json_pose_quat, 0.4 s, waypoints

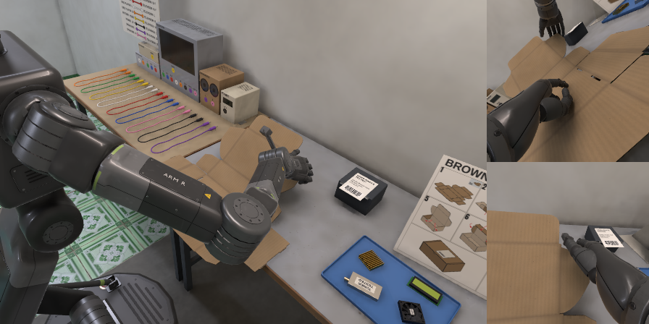R 593 -281 894, 23 44 -87, 92 -38 5, 0, tips 64 96 80, 23 81 105, 5 84 111, -13 78 106, -32 69 92. L 344 -176 788, 30 -9 -95, -92 25 -31, 0, tips 33 -78 95, 30 -113 120, 5 -41 64, -10 -38 59, -22 -38 55. Base. Camera -87 -734 1555, 57 54 -61, 72 -69 6
{"right": {"position": [0.593, -0.281, 0.894], "rotation": [0.123, -0.798, -0.544, -0.228], "gripper": 0.000, "thumb": [0.064, 0.096, 0.080], "index": [0.023, 0.081, 0.105], "middle": [0.005, 0.084, 0.111], "ring": [-0.013, 0.078, 0.106], "little": [-0.032, 0.069, 0.092]}, "left": {"position": [0.344, -0.176, 0.788], "rotation": [0.094, -0.600, 0.784, -0.128], "gripper": 0.000, "thumb": [0.033, -0.078, 0.095], "index": [0.030, -0.113, 0.120], "middle": [0.005, -0.041, 0.064], "ring": [-0.010, -0.038, 0.059], "little": [-0.022, -0.038, 0.055]}, "base": [0.000, 0.000, 0.000]}

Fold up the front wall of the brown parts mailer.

{"right": {"position": [0.522, -0.282, 0.954], "rotation": [0.068, -0.773, -0.552, -0.303], "gripper": 0.001, "thumb": [0.065, 0.096, 0.080], "index": [0.024, 0.078, 0.104], "ring": [-0.014, 0.078, 0.106]}, "left": {"position": [0.342, -0.175, 0.783], "rotation": [0.090, -0.597, 0.789, -0.116], "index": [0.029, -0.104, 0.124], "ring": [-0.010, -0.037, 0.060]}, "base": [0.000, 0.001, -0.001]}
